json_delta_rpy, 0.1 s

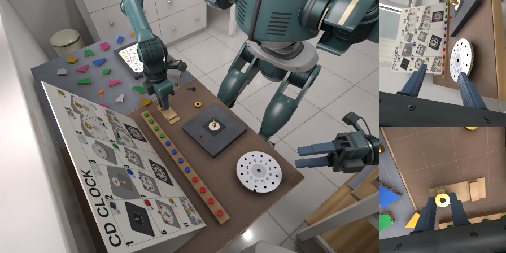R 458 -122 787, 0 -1 -100, 18 98 -1, 25. L 373 324 849, 69 -69 -22, -15 16 -97, 56. Base. Camera 719 321 1332, -38 -45 -81, -71 70 -6

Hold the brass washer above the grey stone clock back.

{"right": {"position": {"x": 0.7, "y": -0.6, "z": 19.0}, "rotation": {"roll": 0.0, "pitch": 0.0, "yaw": 1.0}, "grip": 0.18}, "left": {"position": {"x": 2.6, "y": -2.0, "z": -12.0}, "rotation": {"roll": 0.0, "pitch": 0.0, "yaw": 0.5}}}
